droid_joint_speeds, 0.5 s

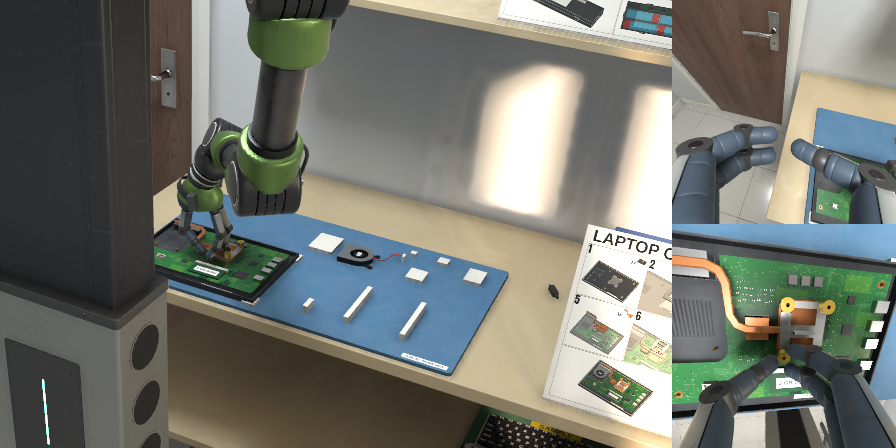R joints -39 15 68 29 -68 113, 436 111 895, 2 -15 -99, 15 -98 15, 7, tips 0 -14 145, 12 12 147, -12 7 147. L joints 42 -13 129 57 -96 58, 461 371 1152, 71 15 -68, 18 -98 -2, 12, tips 0 15 129, 12 -14 130, -12 -14 131. Torso joints 819. Base. Camera -997 -737 1854, 82 33 -47, 41 -91 7

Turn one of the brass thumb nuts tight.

[-0.03, -0.04, 0.05, -0.17, 0.23, 0.54, 1.00, 0.000, 0.022, -0.008, 0.000, -0.020, -0.009, 0.000, -0.012, -0.006, 0.00, 0.00, 0.00, 0.00, 0.00, 0.00, 0.90, 0.000, 0.000, 0.000, 0.000, 0.000, 0.000, 0.000, 0.000, 0.000, 0.000, 0.000, 0.000, 0.000]
